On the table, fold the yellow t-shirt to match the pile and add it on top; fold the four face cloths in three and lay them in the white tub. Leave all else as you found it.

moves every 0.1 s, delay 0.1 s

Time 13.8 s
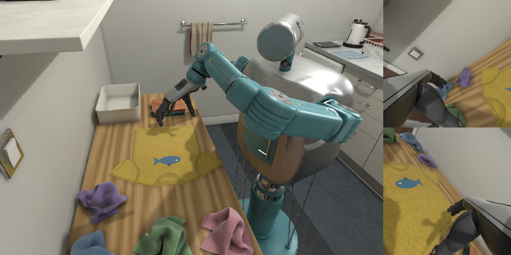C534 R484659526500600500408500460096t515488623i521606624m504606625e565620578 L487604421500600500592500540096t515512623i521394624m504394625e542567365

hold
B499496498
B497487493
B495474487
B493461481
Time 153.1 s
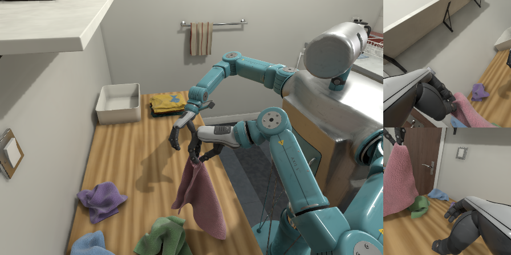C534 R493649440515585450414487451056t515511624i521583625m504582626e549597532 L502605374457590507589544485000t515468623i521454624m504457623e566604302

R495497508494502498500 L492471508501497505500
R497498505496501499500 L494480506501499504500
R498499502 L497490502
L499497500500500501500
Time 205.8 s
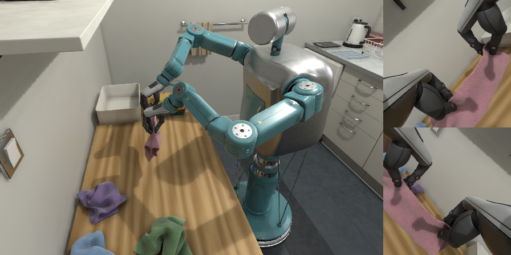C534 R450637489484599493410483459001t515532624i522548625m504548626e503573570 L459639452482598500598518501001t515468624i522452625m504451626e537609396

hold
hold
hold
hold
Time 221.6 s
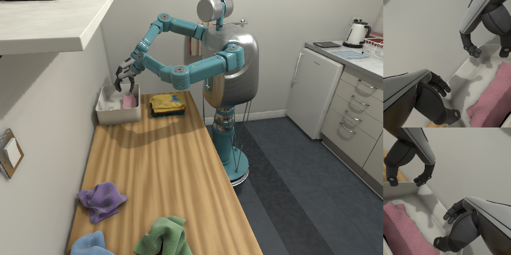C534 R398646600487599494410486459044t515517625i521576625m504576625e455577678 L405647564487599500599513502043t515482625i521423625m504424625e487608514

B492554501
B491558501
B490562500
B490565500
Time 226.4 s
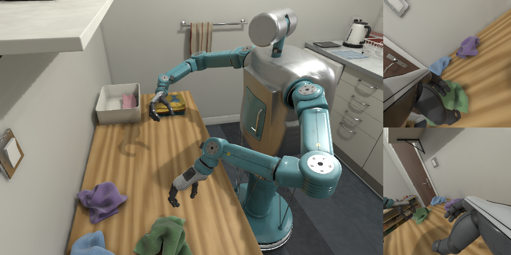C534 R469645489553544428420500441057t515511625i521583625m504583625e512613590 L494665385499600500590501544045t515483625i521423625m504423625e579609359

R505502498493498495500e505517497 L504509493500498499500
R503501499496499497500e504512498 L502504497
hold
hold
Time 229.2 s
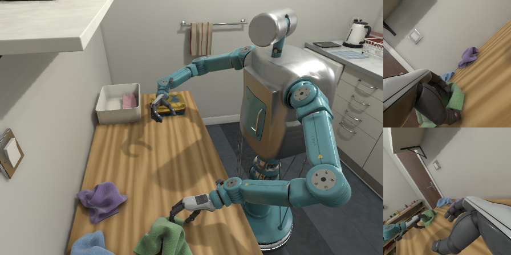C534 R471645489558534426421500438057t515511625i521583625m504583625e514620588 L489685380452587489584550520045t515483624i521423625m504423625e590620360

L498501500
hold
hold
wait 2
L502501498500500502500t500499500
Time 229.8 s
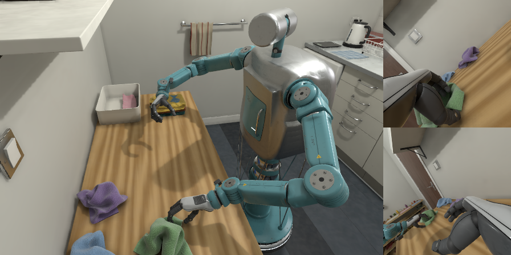C534 R471645489558534426421500439057t515511625i521583625m504583625e514620588 L488685380452587488584550520045t515483624i521423625m504423625e589621360

L505501496499500505500t501489498i500507499m500503499
L506501494498500507500t501478496i500514498m500507499
L503500495498501509500t502473492i500518496m500510498
L499501497498500508500t501483496i500512498m500508499
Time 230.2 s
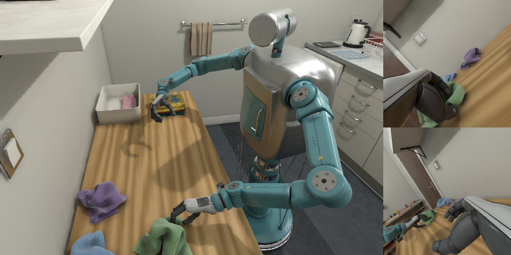C534 R471645489558534426421500438057t515511625i521583625m504583625e514620588 L490686378445583487580556519022t516468622i521433624m504428624e591622360

L496501498498500507500t500497500i500504500m500505500
L494500499499500505500t499505503i500498502
L495501500499500503500t499506503m500502501
L497501500t499506502
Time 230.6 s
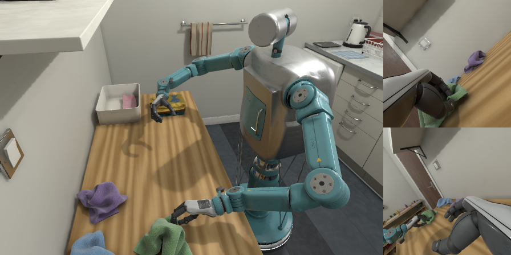C534 R471645489558534426421500438057t515511625i521583625m504583625e514620588 L488686377438577486575564517009t516461621i521438624m504435624e591625361

Lt500504502
Lt500504502i500499501
Lt500503501
hold
Lm500501501
hold
L499500500t501492498i500505498m500503499
L497500501t502479492i499514495m500507497
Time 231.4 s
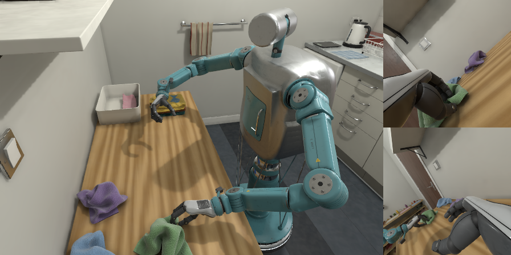C534 R471645489558534426421500438057t515511625i521583625m504583625e514620588 L488686377437577485575564517016t515468624i521436625m504436625e591625362

L495500501t504468485i499521491m500511495
L495500501501500500500t504471485i499519492m500510496
L496500501m501508497
Lt504472485i501520491m501508497
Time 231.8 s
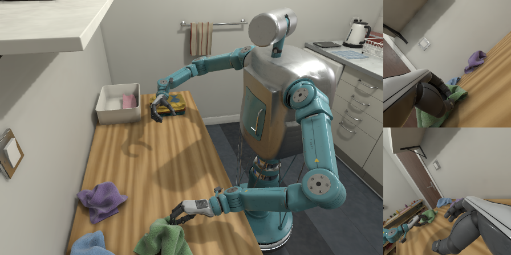C534 R471645489558534426421500438057t515511625i521583625m504583625e514620588 L486686378437577486575564517000t516458621i519442623m504443622e590626362

Li503521491m501509497
Lt504472485i504522491
Lt505472484m500509496
Lt505471484i504523490m500510496
hold
Lt504470483m501510496
Li502524489
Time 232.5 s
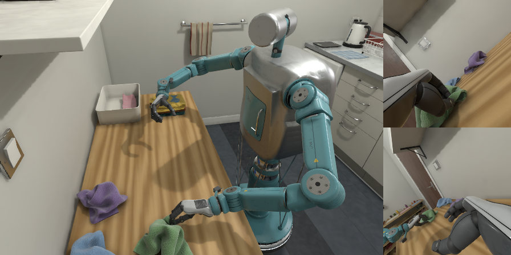C534 R471645489558534426421500438057t515511625i521583625m504583625e514620588 L485686378437577486575564518000t516457621i517442624m504445623e590626362

Lm501510495
Lt504469483
Li499525488m501510495
hold
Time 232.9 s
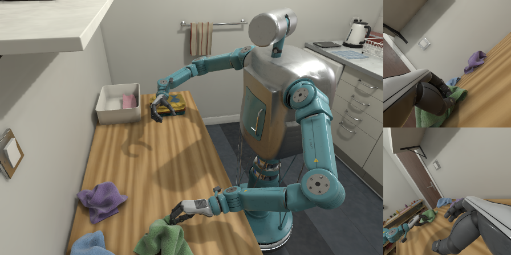C534 R471645489558534426421500438057t515511625i521583625m504583625e514620588 L485686378437577486575564518000t519456622i521442625m504446623e590626362

Lt502469482m501510495
hold
hold
L501491501501500499500
L501480502502500498500
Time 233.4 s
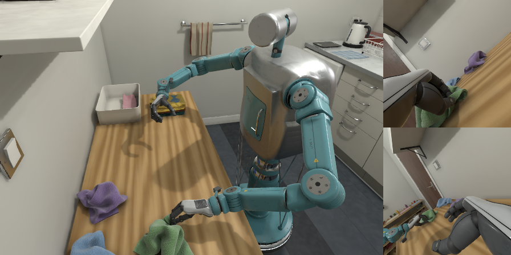C534 R471645489558534426421500438057t515511625i521583625m504583625e514620588 L486686378438577486575564518000t519456622i520442625m505446623e590626362

L500470502503500496500
L500464504504500495500
L501461507505501496500
L501460508506501497500
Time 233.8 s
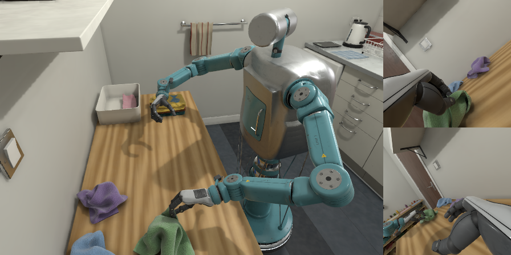C534 R471645489558534426421500438057t515511625i521583625m504583625e514620588 L486672379442581490578559521000t519456622i520442625m505446623e592619359

L500460509507501498500e504477494
L499460510507501498500
L499460511507501498500
L499461512507501499500
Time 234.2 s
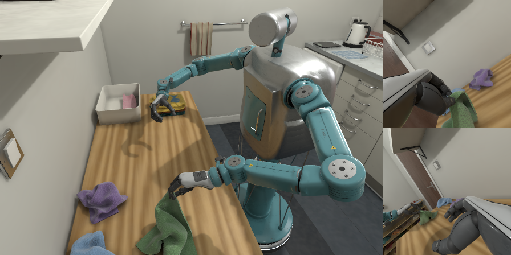C534 R471645489558534426421500438057t515511625i521583625m504583625e514620588 L486655384445583499580554525000t519456622i520442625m505446623e594610356

L499461513507500499500
L499462514508500499500
L499464515508501498500
L499466516507501498500
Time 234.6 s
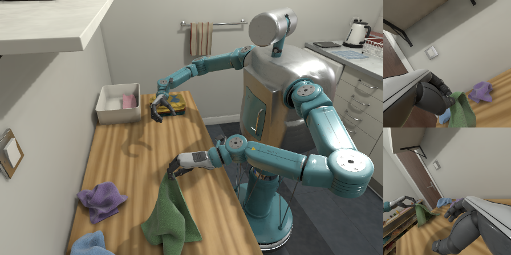C534 R471645489558534426421500438057t515511625i521583625m504583625e514620588 L486639390446584508581549531000t519456622i520442625m505446623e594604355

L498468518507501499500
L498470519507501499500
L499471520506502500500
L499473522506502500500e486493502
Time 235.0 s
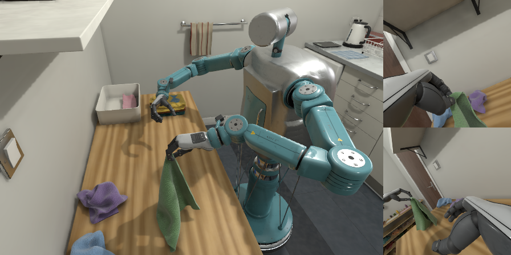C534 R471645489558534426421500438057t515511625i521583625m504583625e514620588 L485625398448584518583544534000t519456622i520442625m505447623e591602355

L498474524506502500500
L497474526506502500500
L498475528506502500500
L498476530506502500500
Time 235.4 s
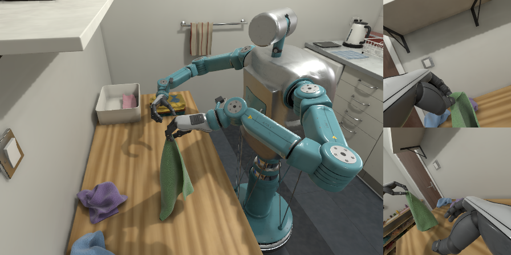C534 R471645489558534426421500438057t515511625i521583625m504583625e514620588 L485614409449582527584541535000t519456622i520442625m505447623e585600356

L497478532506502501500
L497479534506503501500
L497479535506503500500e471493510
L497480537506502500500e469492512
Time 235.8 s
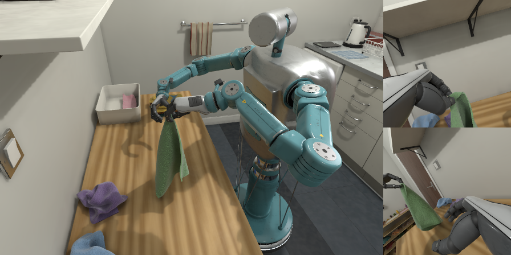C534 R471645489558534426421500438057t515511625i521583625m504583625e514620588 L484604424449579536585539536000t519456622i520442625m505447623e574599359

L497482538506502500500e467494516
L497484538506502500500e468495517
L497488531505502500500i499526487e475495515
L498492522503501501500
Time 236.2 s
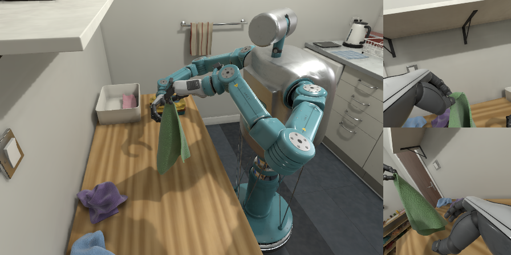C534 R471645489558534426421500438057t515511625i521583625m504583625e514620588 L483596440451575544586535536000t519455622i520442625m505447623e560596366

L499496511
hold
hold
hold
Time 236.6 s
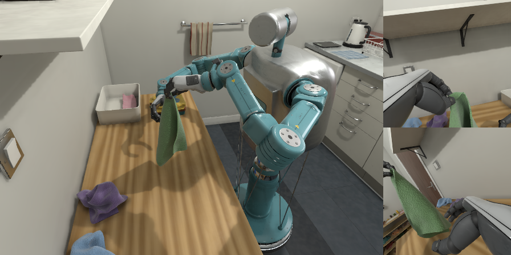C534 R471645489558534426421500438057t515511625i521583625m504583625e514620588 L482595444450574545586535537000t519455622i521442625m505447623e555595369

hold
hold
hold
hold
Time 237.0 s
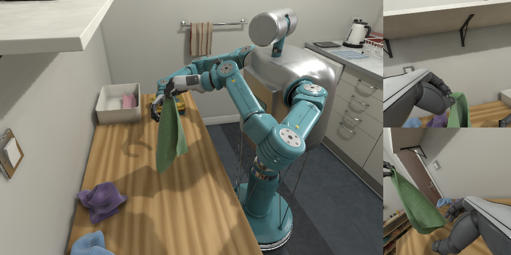C534 R471645489558534426421500438057t515511625i521583625m504583625e514620588 L482595444450574545586535537000t519455622i521442625m505447623e555595369

hold
hold
hold
hold
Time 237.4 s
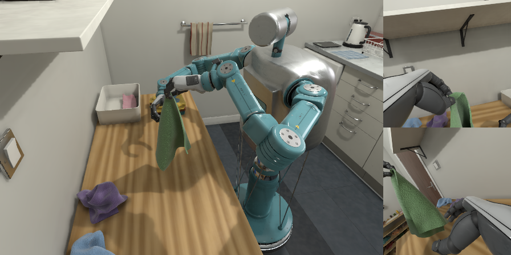C534 R471645489558534426421500438057t515511625i521583625m504583625e514620588 L482595444450574545586535537000t519455622i521442625m505447623e555595369

hold
hold
hold
hold
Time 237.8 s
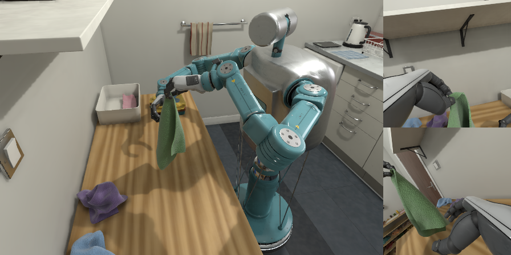C534 R471645489558534426421500438057t515511625i521583625m504583625e514620588 L482595444450574545586535537000t519455622i521442625m505447623e555595369

hold
hold
hold
hold
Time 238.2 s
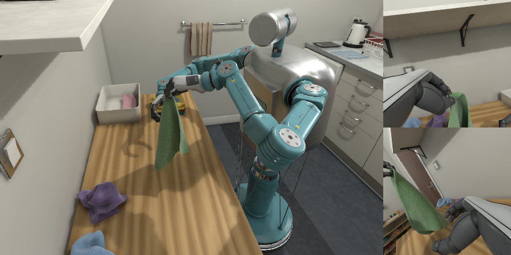C534 R471645489558534426421500438057t515511625i521583625m504583625e514620588 L482595444450574545586535537000t519455622i521442625m505447623e555595369

hold
hold
hold
hold
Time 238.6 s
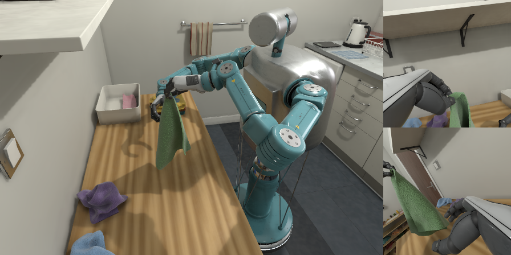C534 R471645489558534426421500438057t515511625i521583625m504583625e514620588 L482595444450574545586535537000t519455622i521442625m505447623e555595369

hold
hold
hold
hold
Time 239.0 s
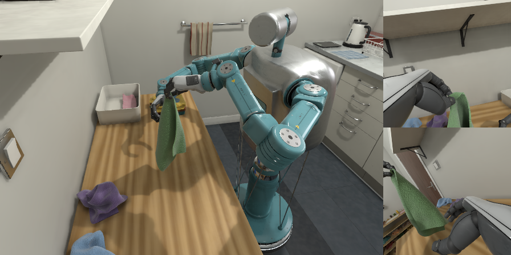C534 R471645489558534426421500438057t515511625i521583625m504583625e514620588 L482595444450574545586535537000t519455622i521442625m505447623e555595369

hold
hold
hold
hold
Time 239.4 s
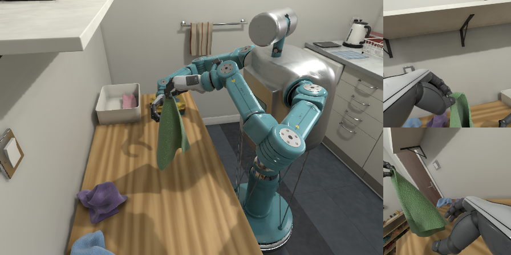C534 R471645489558534426421500438057t515511625i521583625m504583625e514620588 L482595444450574545586535537000t519455622i521442625m505447623e555595369

hold
hold
hold
hold
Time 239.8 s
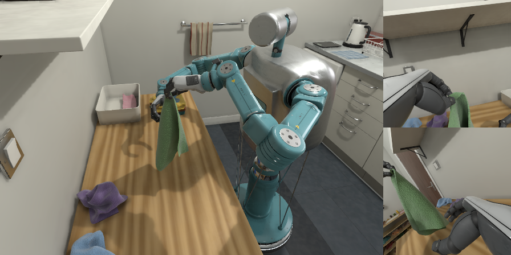C534 R471645489558534426421500438057t515511625i521583625m504583625e514620588 L482595444450574545586535537000t519455622i521442625m505447623e555595369

hold
hold
hold
hold
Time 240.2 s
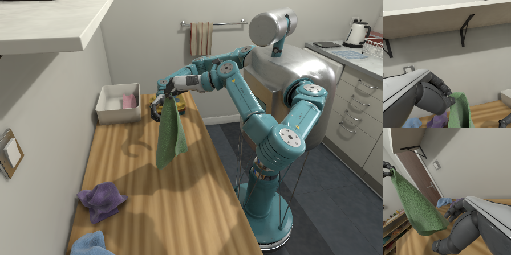C534 R471645489558534426421500438057t515511625i521583625m504583625e514620588 L482595444450574545586535537000t519455622i521442625m505447623e555595369

hold
hold
hold
hold
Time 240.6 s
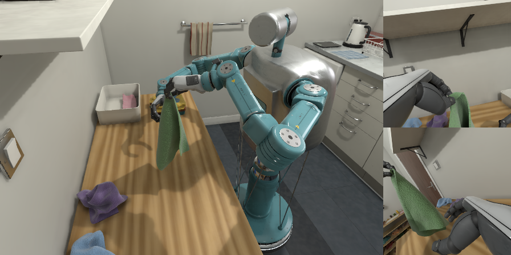C534 R471645489558534426421500438057t515511625i521583625m504583625e514620588 L482595444450574545586535537000t519455622i521442625m505447623e555595369

hold
hold
hold
hold
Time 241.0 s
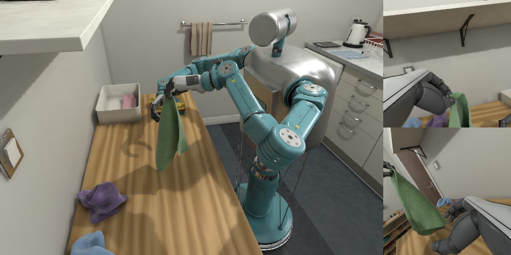C534 R471645489558534426421500438057t515511625i521583625m504583625e514620588 L482595444450574545586535537000t519455622i521442625m505447623e555595369

hold
hold
hold
hold
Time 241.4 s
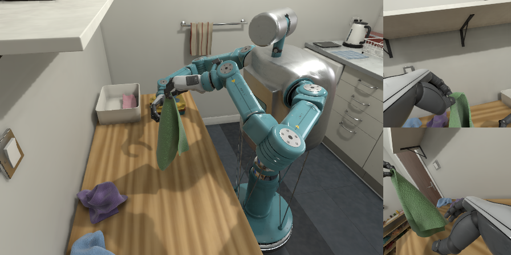C534 R471645489558534426421500438057t515511625i521583625m504583625e514620588 L482595444450574545586535537000t519455622i521442625m505447623e555595369

hold
hold
hold
hold
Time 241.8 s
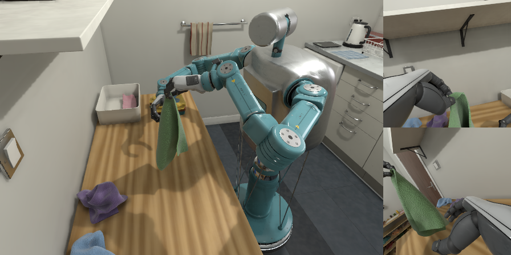C534 R471645489558534426421500438057t515511625i521583625m504583625e514620588 L482595444450574545586535537000t519455622i521442625m505447623e555595369

hold
hold
hold
hold
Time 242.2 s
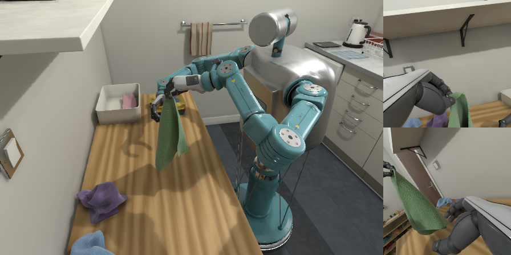C534 R471645489558534426421500438057t515511625i521583625m504583625e514620588 L482595444450574545586535537000t519455622i521442625m505447623e555595369

hold
hold
hold
hold
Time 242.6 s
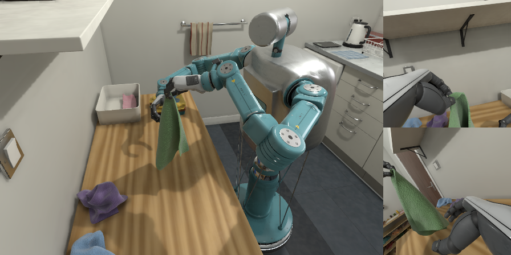C534 R471645489558534426421500438057t515511625i521583625m504583625e514620588 L482595444450574545586535537000t519455622i521442625m505447623e555595369

hold
hold
hold
hold
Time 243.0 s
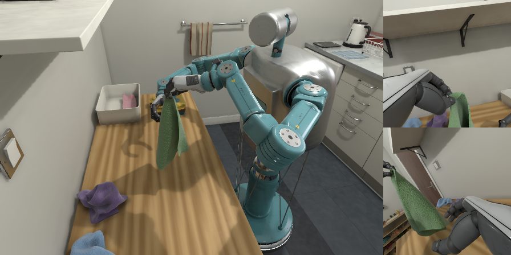C534 R471645489558534426421500438057t515511625i521583625m504583625e514620588 L482595444450574545586535537000t519455622i521442625m505447623e555595369

hold
hold
hold
hold
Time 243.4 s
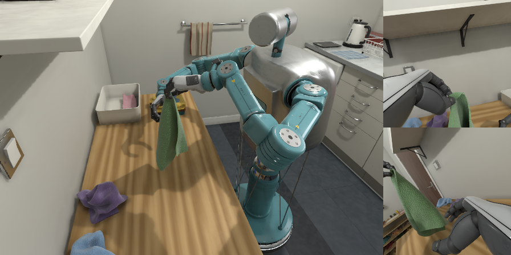C534 R471645489558534426421500438057t515511625i521583625m504583625e514620588 L482595444450574545586535537000t519455622i521442625m505447623e555595369

hold
hold
hold
hold
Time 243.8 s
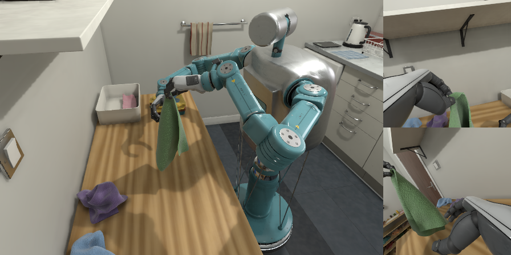C534 R471645489558534426421500438057t515511625i521583625m504583625e514620588 L482595444450574545586535537000t519455622i521442625m505447623e555595369

hold
hold
hold
hold
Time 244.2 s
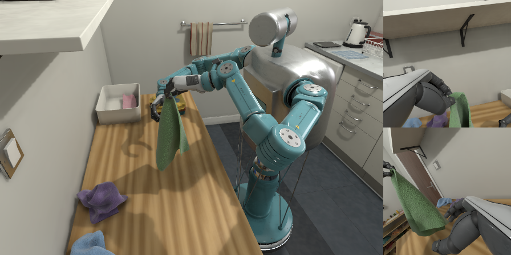C534 R471645489558534426421500438057t515511625i521583625m504583625e514620588 L482595444450574545586535537000t519455622i521442625m505447623e555595369

hold
hold
hold
hold
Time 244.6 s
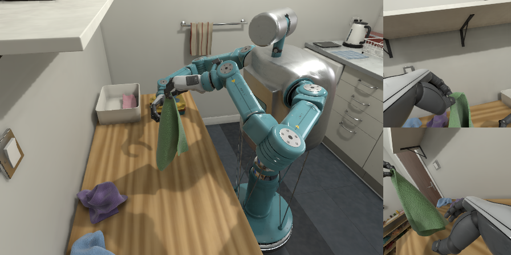C534 R471645489558534426421500438057t515511625i521583625m504583625e514620588 L482595444450574545586535537000t519455622i521442625m505447623e555595369

hold
hold
hold
hold
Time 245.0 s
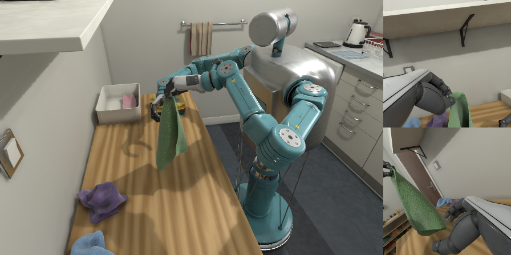C534 R471645489558534426421500438057t515511625i521583625m504583625e514620588 L482595444450574545586535537000t519455622i521442625m505447623e555595369

hold
hold
hold
hold
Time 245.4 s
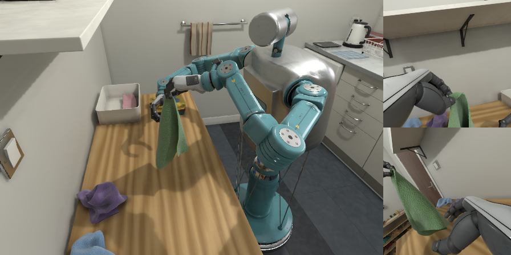C534 R471645489558534426421500438057t515511625i521583625m504583625e514620588 L482595444450574545586535537000t519455622i521442625m505447623e555595369

hold
hold
hold
hold
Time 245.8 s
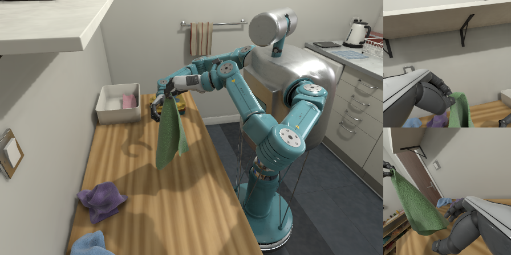C534 R471645489558534426421500438057t515511625i521583625m504583625e514620588 L482595444450574545586535537000t519455622i521442625m505447623e555595369

hold
hold
hold
hold
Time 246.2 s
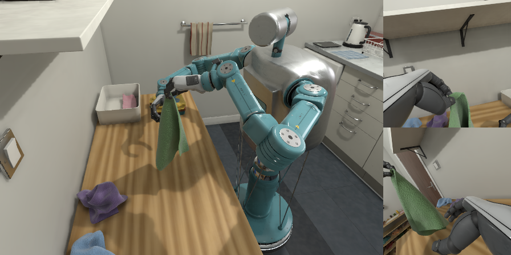C534 R471645489558534426421500438057t515511625i521583625m504583625e514620588 L482595444450574545586535537000t519455622i521442625m505447623e555595369

hold
hold
hold
hold
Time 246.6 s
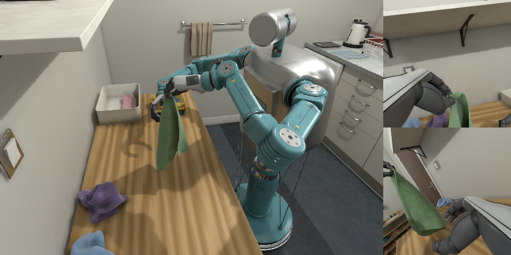C534 R471645489558534426421500438057t515511625i521583625m504583625e514620588 L482595444450574545586535537000t519455622i521442625m505447623e555595369

hold
hold
hold
hold
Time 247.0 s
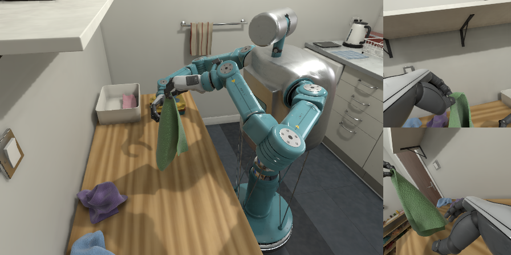C534 R471645489558534426421500438057t515511625i521583625m504583625e514620588 L482595444450574545586535537000t519455622i521442625m505447623e555595369

hold
hold
R502501500500503500500 L500499500499498498500
R504501501499506499500 L499498499498495496500
R505501502498509499500e512507512 L498497500497491495500
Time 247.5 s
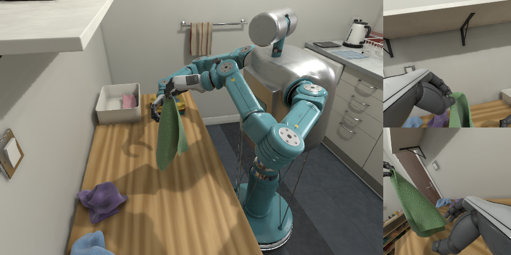C534 R471645488556534424419500441057t515511625i521583625m504583625e514620589 L482595444451575543586534538000t519455622i521442625m505447623e555594369

R506501501498511499500e514508513 L498497500495489494500
R507502501498511499500e514506514 L498496499495488493500
R507501500497511499500e513505512 L498496498495488493500
R506502500497512499500e511502511 L498497499495488493500
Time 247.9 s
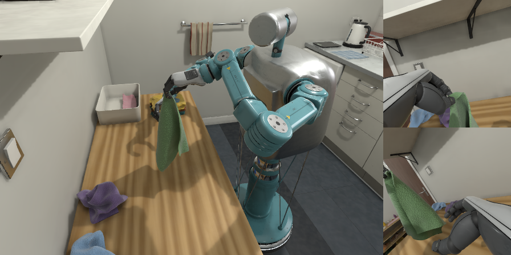C534 R474646489544531415411500454057t515511625i521583625m504583625e520622594 L481594443452582531582529550000t519455622i521442625m505447623e548589375

R506502500498512499500e509498510 L498497499494488494500
R506502499498512499500 L498497500494488494500e487480519
R506501499498512499500 L498497499495488493500e491474518
R506501499498512499500 L498497499495488493500e493471518
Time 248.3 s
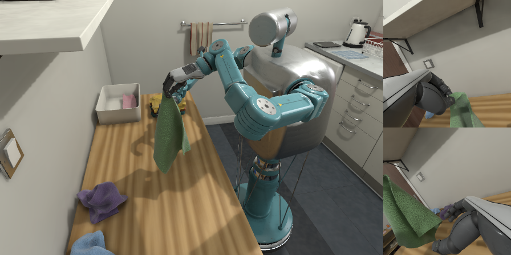C534 R476646488528527408404500471057t515511625i521583625m504583625e524622598 L480593442456589516574526561000t519455622i521442625m505447623e542581383

R506501499497511499500 L498497499496488493500e496473518
R506501498497511499500 L498497499497488493500e496476519
R506502498498511500500 L497497499499487493500e497478518
R505501498498510500500e497498498 L497497499500487493500e498479518
